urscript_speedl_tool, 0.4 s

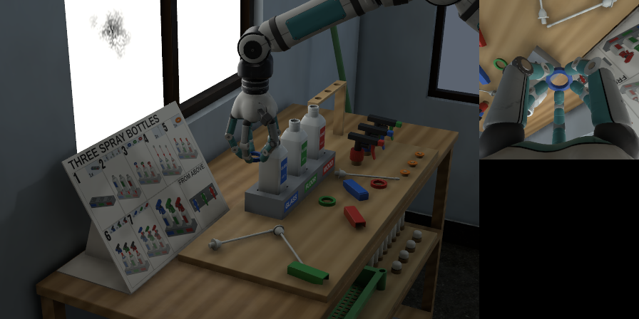R 37 689 1631, 0 100 0, -76 0 65, 37, tips 0 -27 146, 26 -8 146, 16 22 146, -16 22 146, -25 -8 146. Base. Camera 882, 0 40 92, 100 -1 0

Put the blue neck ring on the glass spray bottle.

speedl(in_tool([-0.177, 0.021, -0.104, -0.01, 0.01, 0.08]), a=5)
rq_move(219)
set_thumb([0.000, 0.000, 0.000])
set_index([0.000, 0.000, 0.000])
set_middle([0.000, 0.000, 0.000])
set_ring([0.000, 0.000, 0.000])
set_little([0.000, 0.000, 0.000])
set_base([0.000, 0.000, 0.000])
